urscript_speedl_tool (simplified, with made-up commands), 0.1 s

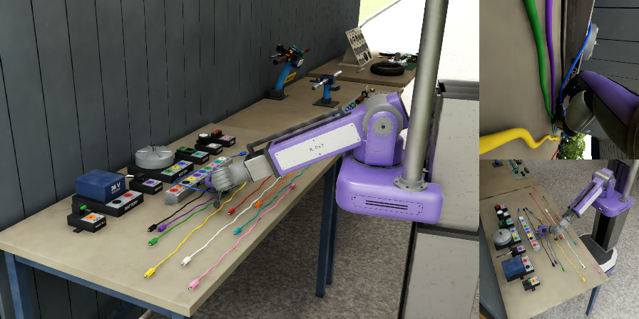R -50 803 1748, 45 59 67, -80 -7 60, 0, tips 15 35 104, 19 60 104, 7 33 77, -8 29 70, -16 30 61. Base. Camera 805, 0 37 93, 100 -1 0

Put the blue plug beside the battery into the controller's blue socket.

speedl(in_tool([-0.042, 0.005, -0.030, 0.00, 0.00, 0.00]), a=5)
rq_move(255)
set_thumb([0.000, 0.000, 0.000])
set_index([0.000, 0.000, 0.000])
set_middle([0.000, -0.001, -0.013])
set_ring([0.001, -0.004, -0.011])
set_little([-0.007, 0.010, -0.017])
set_base([0.000, 0.000, 0.00])
